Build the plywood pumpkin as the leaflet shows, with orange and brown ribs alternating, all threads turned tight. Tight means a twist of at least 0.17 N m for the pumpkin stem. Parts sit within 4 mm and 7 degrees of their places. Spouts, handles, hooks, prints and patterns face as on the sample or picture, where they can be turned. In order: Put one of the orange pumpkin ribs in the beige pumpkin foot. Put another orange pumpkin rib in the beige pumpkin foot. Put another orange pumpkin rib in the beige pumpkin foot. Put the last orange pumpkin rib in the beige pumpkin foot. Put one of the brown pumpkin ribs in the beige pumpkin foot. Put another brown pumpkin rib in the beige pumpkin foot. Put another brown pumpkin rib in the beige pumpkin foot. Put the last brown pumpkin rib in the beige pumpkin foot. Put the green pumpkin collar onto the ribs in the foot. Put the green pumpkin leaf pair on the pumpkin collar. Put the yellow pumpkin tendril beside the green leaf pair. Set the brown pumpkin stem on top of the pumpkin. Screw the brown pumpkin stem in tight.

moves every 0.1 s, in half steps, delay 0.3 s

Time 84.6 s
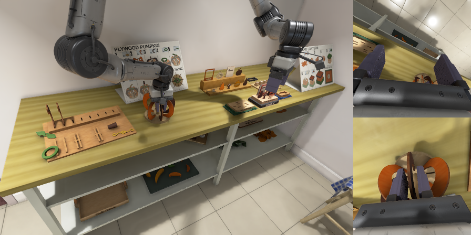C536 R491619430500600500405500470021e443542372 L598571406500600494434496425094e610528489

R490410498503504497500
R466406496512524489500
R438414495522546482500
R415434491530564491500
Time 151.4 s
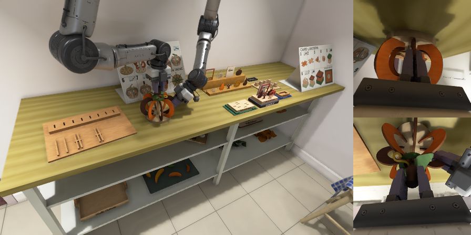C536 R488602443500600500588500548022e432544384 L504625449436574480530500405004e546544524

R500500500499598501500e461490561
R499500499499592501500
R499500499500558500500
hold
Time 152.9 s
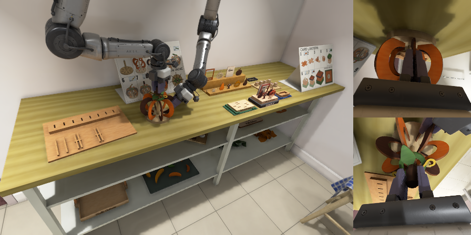C536 R488602443500600500583500444022e417540405 L504624449436574480530500405004e546544524

hold
R501500501500480500500
R501500501500438500500
R501500501500402500500e541514438
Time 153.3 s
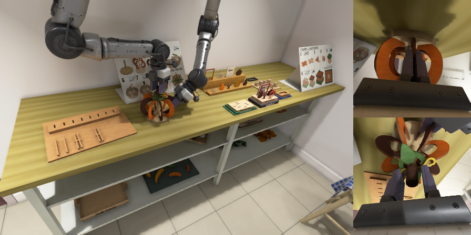C536 R487602443500600500583500444035e417540404 L504625449436574480530500405004e546544524

R501500501500388500500
R500500500500386500500e555510430
R500500500500388500500
R500500497500388500500e561506439
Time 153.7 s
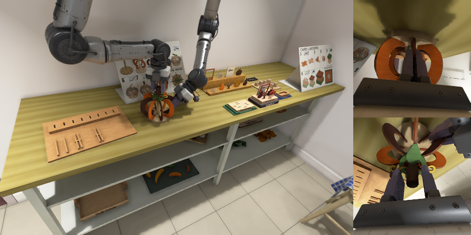C536 R488602443500600500600500492035e421542397 L504625449436574480530500405004e546544524

R500500500500388500500
R500500500500388500500e569500445
R500500500501388501500
R501500499501388501500e578496452
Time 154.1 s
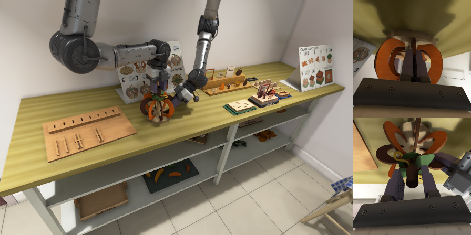C536 R488602443500600500573500569035e433543384 L504625449436574480530500405004e546544524

R501500501500388500500
R501500501500388500500e588490462
R499500501500388500500
R501500499500404500500e583486475
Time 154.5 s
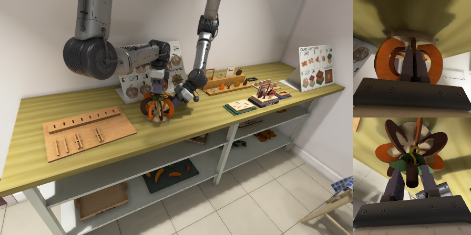C536 R488602443500600500498500600035e448543373 L504625449436574480530500404004e546544524

R500500500499448501500
hold
R499500501501500501500
hold
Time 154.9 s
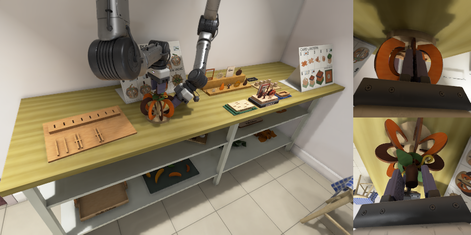C536 R488602443501600500431500572035e466541366 L504625449436574480530500404004e546544524

hold
R500500500500500500492
hold
hold
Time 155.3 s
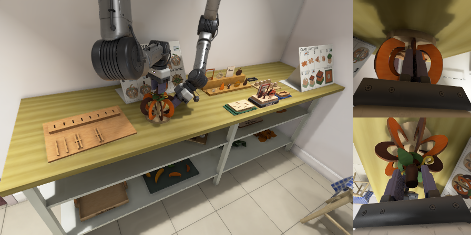C536 R488602443500600500430500571035e468540365 L504625449436574480530500405004e546544524

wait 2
R499500501500500500492
hold
R499500501500500500492
hold
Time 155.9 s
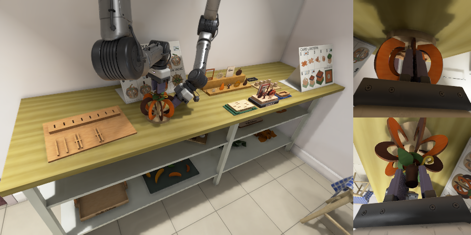C536 R488602443500600500430500571027e468540365 L504625449436574480530500405004e546544524

R500500500500500500492
R500500500500516500500
R500500500500552500500
R500500500500584500500e430512521
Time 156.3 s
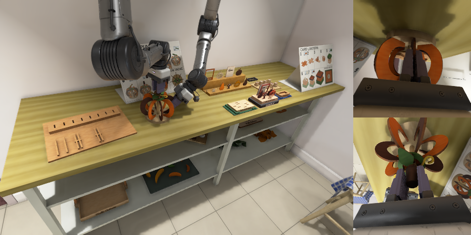C536 R488602443500600500430500571021e468540365 L504625449436574480530500404004e546544524

R499500501500596500500
R500500500500598500500e425508531
R500500500500598500500
R501500499500598500500e432504538
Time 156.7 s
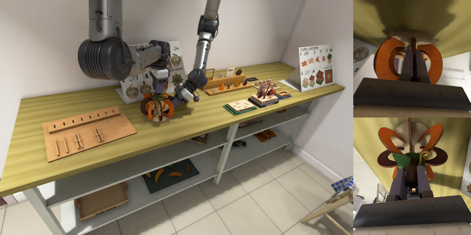C536 R488602443500600500467500594021e460542368 L504625449436574480530500404004e547544524

R500500500500598500500 L500500500
R500500500500598500500e440502544
R500500500500598500500
R500500500500598500500e449498547
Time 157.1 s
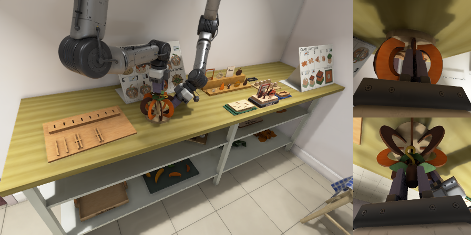C536 R488602443500600500538500592021e444543375 L504625449436574480530500405004e546544524

R500500500500600500500
R500500500500598500500e454494553
R499500499500598500500
R500500500500598500500e459490559
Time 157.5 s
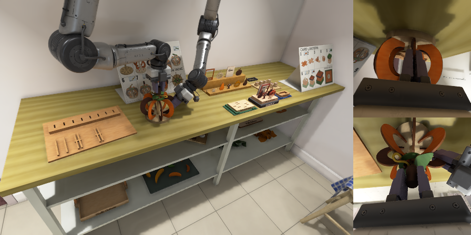C536 R488602443500600500586500551021e431543385 L504625449436574480530500405004e546544524

R500500500500598500500
R500500500500582500500
R499500499500546500500
Re498500504
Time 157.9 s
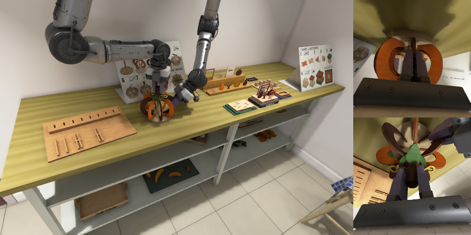C536 R488602443500600500598500480021e421542398 L504625449436574480530500405004e546544524

hold
hold
hold
R500500500499498501513
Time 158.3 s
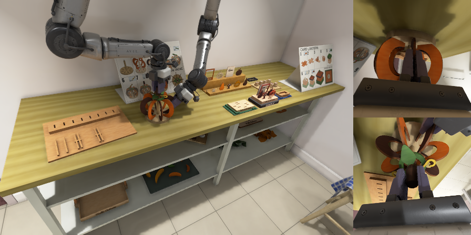C536 R488602443501600500583499445021e417540405 L504624449436574480530500405004e546544524

hold
R500500500500500500500
hold
hold
hold
